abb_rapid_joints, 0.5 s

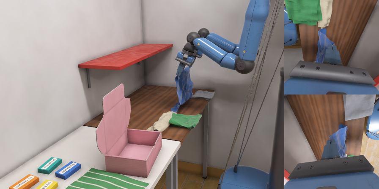R joints -15 1 118 -6 -97 -76, 484 -127 258, 38 0 -92, -92 0 -38, 3. L joints -15 1 118 -6 -97 -77, 484 126 258, 38 0 -92, 92 -1 38, 3. Torso joints 841. Base. Camera 6 1639 642, 41 -86 -31, -91 -42 -5
T_ROB_R: MoveAbsJ [-15.5,0.5,118.0,-5.9,-96.9,-76.3], vmax, fine, tool0;
T_ROB_R: g_MoveTo 2.6;
T_ROB_L: MoveAbsJ [-15.2,0.6,118.1,-5.8,-97.3,-77.0], vmax, fine, tool0;
T_ROB_L: g_MoveTo 2.6;
Set_torso [841.1];
Set_base [0.0,0.0,0.0];

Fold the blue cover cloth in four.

T_ROB_R: MoveAbsJ [-15.5,0.4,118.2,-5.9,-96.9,-76.3], vmax, fine, tool0;
T_ROB_R: g_MoveTo 3.2;
T_ROB_L: MoveAbsJ [-15.3,0.5,118.3,-5.9,-97.3,-77.0], vmax, fine, tool0;
T_ROB_L: g_MoveTo 2.1;
Set_base [0.1,0.1,0.0];
